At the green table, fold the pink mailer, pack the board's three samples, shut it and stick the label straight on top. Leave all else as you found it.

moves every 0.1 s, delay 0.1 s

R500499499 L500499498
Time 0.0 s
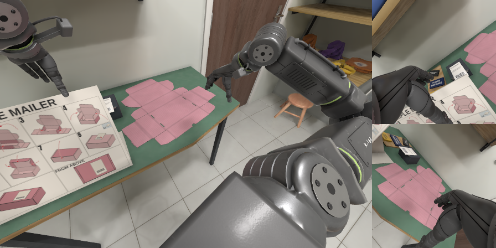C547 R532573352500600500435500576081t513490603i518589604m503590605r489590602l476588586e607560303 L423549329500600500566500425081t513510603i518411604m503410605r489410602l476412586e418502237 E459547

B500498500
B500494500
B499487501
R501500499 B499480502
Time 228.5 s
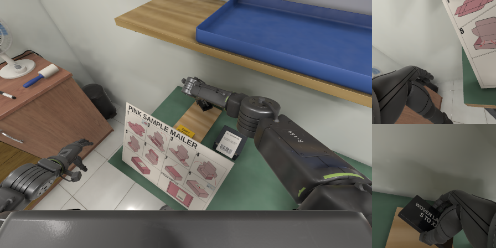C556 R526641383495598517589497546052t513506605i517571605m503571605r489570602l477572592e552577306 L409632300499599517508517402081t513511603i518411604m503410605r490410602l477414587e390578198 E500556

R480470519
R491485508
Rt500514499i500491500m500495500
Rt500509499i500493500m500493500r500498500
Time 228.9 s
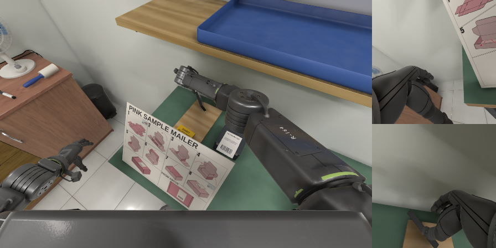C556 R520632390497598521585492552035t513518604i517563605m503568605r490568602l477572592e543572306 L409632300499599517508517402081t513511603i518411604m503410605r490410602l477414587e391578198 E500556

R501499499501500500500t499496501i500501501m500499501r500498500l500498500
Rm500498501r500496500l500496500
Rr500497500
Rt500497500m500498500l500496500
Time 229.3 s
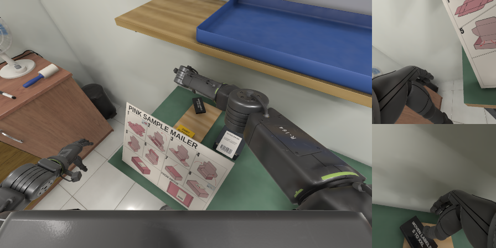C556 R520631390497598522585491552034t512517605i517563606m503565606r490565602l477569592e542572306 L409632300499599517508517402081t513511603i518411604m503410605r490410602l477414587e391578198 E500556

R503507497499495500500t500493500i500506500m500505500r500505500l500503500
R504518496499488500500t500488500i500511500m500511500r500511500l500509500 L500500499e503505500
R506529495498481500500t500484500i500516500m500516500r500515500l500513498
R507533494498477499500t500482499i500518499m500517499r500517500l500514496
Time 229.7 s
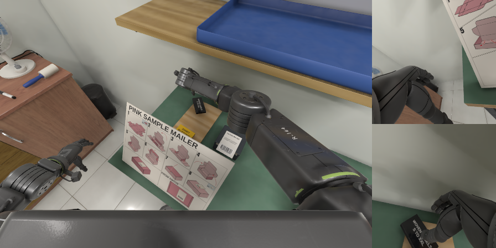C556 R520635390496598521582492557050t512508605i517571606m503571606r490571603l477574592e545573307 L409632300499599517508517402081t513511603i518411604m503410605r490410602l477414587e391579198 E500556

R506530494498476499500t501484498i500516498m500516499r500514500l500510495
R505524494498476499500l500507496
R503516496498476500500r500506499l499506497
R503509498497476500500
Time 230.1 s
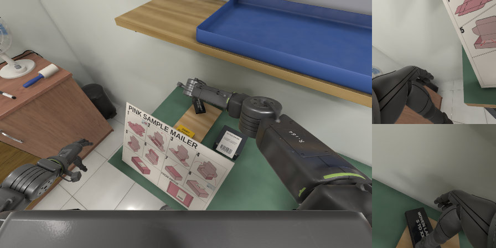C556 R522644388492598517564492576081t513491603i517589604m503589605r490587603l477584588e553578306 L408632300499599517508517402081t513511603i518411604m503410605r490410602l477414587e391580198 E500556

R502504499497475500500
R502503499498475500500
R502502499498476500500e519496500
R502502499498476499500
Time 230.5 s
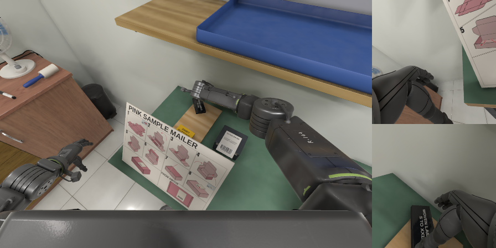C556 R522646388489599511542494591081t513490603i517589604m503590605r490590602l476588586e561578305 L408632300499599517508517402081t513511603i518411604m503410605r490410602l477414587e391580198 E500556

R502502499498476499500
R501502499498476499500
R502502499497476500500
R502502499497476500500
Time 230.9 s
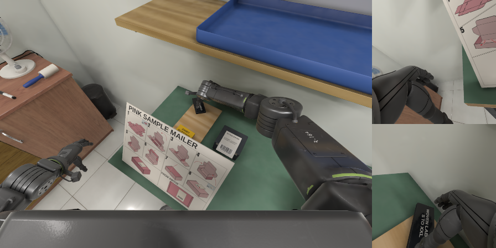C556 R522647388488599506517496599081t513489603i517589604m503590605r490590602l476588586e566577305 L408632300499599517508517402081t513511603i518411604m503410605r490410602l477414587e391580198 E500556

R501502499497476500500
R501502499498476500500
R501501500499481500500
hold
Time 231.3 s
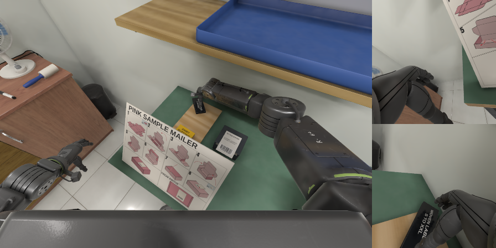C556 R522648387487599499491500600081t513489603i517589604m503590605r490590602l476588586e568577305 L408632300499599517508517402081t513511603i518411604m503410605r490410602l477414587e391580198 E500556

hold
R501500499500498500500
hold
hold
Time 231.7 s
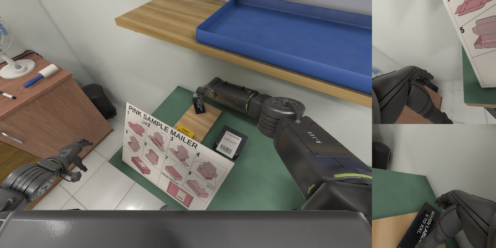C556 R522648388488599498483500599081t513489603i517589604m503590605r490590602l476588586e567577305 L408632300499599517508517402081t513511603i518411604m503410605r490410602l477414587e391580198 E500556

R501499498
hold
hold
hold
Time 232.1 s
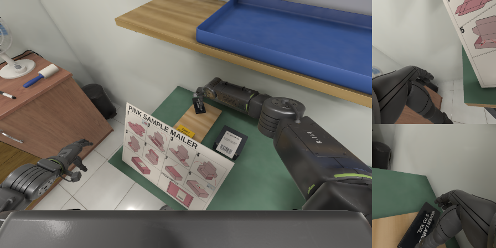C556 R522648387488599498483500599081t513489603i517589604m503590605r490590602l476588586e567578305 L408632300499599517508517402081t513511603i518411604m503410605r490410602l477414587e391580198 E500556

hold
L502499499
hold
R501499499 L503498499
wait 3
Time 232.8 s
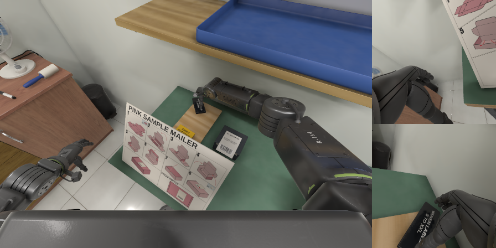C556 R522648387488599498483500599081t513489603i517589604m503590605r490590602l476588586e567577305 L409632300499599517508517402081t513511603i518411604m503410605r490410602l477414587e391580198 E500556

Rt500499500i500501500m500501500r500501500l500501499
Rt500493497i500507497m500507497r500507496l501503497
Rt500489494i500510494m500511494r500510494l501509493
Rt499485491i500515489m500513491r500516489l499513490
Rt499486489i500515489m500513490r500512492l497514487
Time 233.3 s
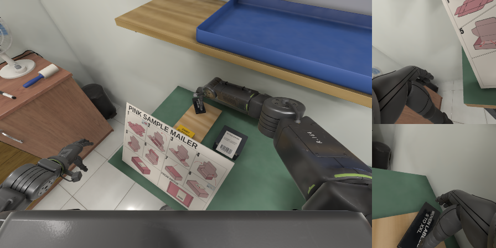C556 R522648387488599498483500599081t513481599i517596601m503597601r489598598l477592583e567577305 L409632300499599517508517402081t513511603i518411604m503410605r490410602l477414587e391580198 E500556

Rt499490491m500510492r500508494
Ri500506494m500507494r500506495
hold
Rt501499499l499503497
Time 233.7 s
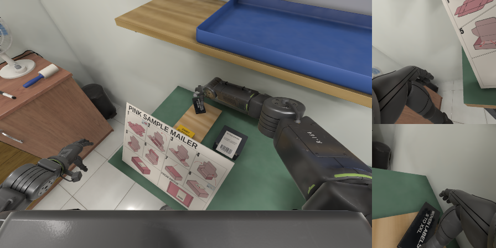C556 R522648387488599498483500599081t512469589i517609591m503609591r489609589l475602574e567577305 L409632300499599517508517402081t513511603i518411604m503410605r490410602l477414587e391580198 E500556

hold
R501509499501501497500l499503496
R500523499501501492500
R499532498501501491500
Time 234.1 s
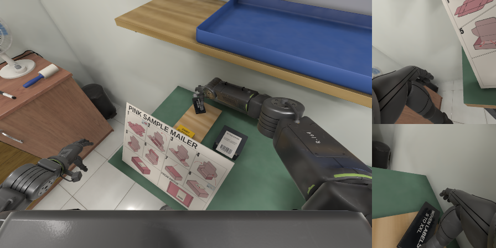C556 R522650388489599498484500599081t513469589i517610590m503610590r489611588l475604572e567578305 L409632300499599517508517402081t513511603i518411604m503410605r490410602l477414587e391580198 E500556

R499533498501501493500
R500524498
R501514498
L501499499
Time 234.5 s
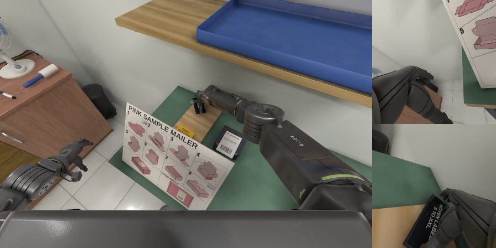C556 R522659387496600499485501599081t513469589i517610590m503610590r489611588l475603572e557582304 L409632300499599517508517402081t513511603i518411604m503410605r490410602l477414587e392580198 E500556

hold
hold
hold
Rt500504504i500497504m501497504r500496503l501496505
R501499499t500509508i500491508m501491508r500490508l502491509
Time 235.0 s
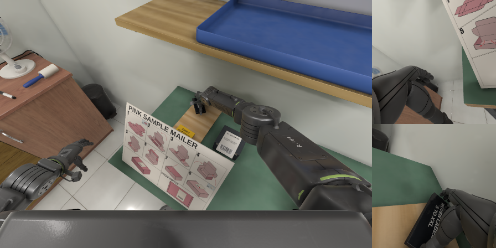C556 R522660387496600499485500599081t513469589i517610590m503610590r489611588l475604572e555583303 L409632300499599517508517402081t513511603i518411604m503410605r490410602l477414587e392580198 E500556

Rt500511509i500488509m500489509r500488509l502489510
Rt500509507i500485510m500487509r500488508l501493506
Rt500501501i500495502m500497502r500499500l500499501
Rt499501499i500495502m500501498r500499500
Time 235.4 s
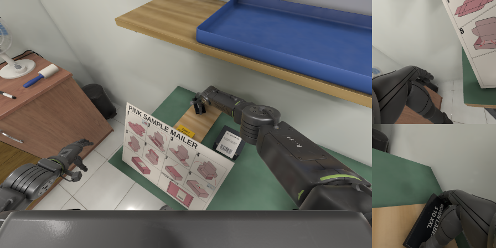C556 R522660388496600500485500599081t513474595i517603597m503601600r489601596l477591583e555583303 L409632300499599517508517402081t513511603i518411604m503410605r490410602l477414587e392580198 E500556

Rt499506502i500493502m500501497r500499500
Rt499509504i500493503m500500498r500499501
Rm500497501
Rt499509504i500490505m500494503r500498501l500497502
Ri500489505r500496502
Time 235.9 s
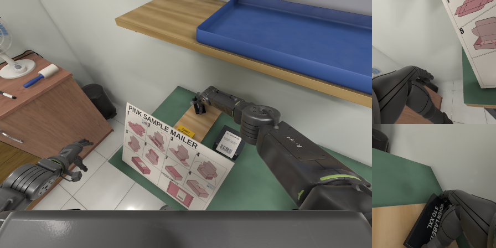C556 R522660388496600499485500599081t514477596i517602597m503602597r489602595l477594582e555583303 L409632300499599517508517402081t513511603i518411604m503410605r490410602l477414587e391580198 E500556

hold
hold
R501490499
R500479499e520486507
R494465501501498500500t498506503i500491505e524478509
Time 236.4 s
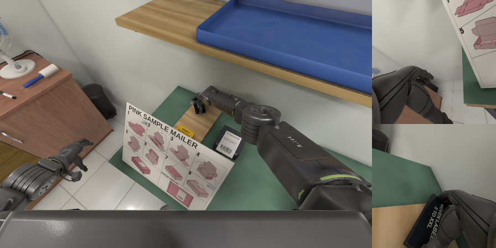C556 R522659388496600499485500599081t514478597i517601597m503601599r489601596l477591584e556583303 L409632300499599517508517402081t513511603i518411604m503410605r490410602l477414587e392580198 E500556

R485457502501497501500e517475510
R471454504502495502500
R458455507502493503500t497505502m500495502r501496502
R447457510503491503500
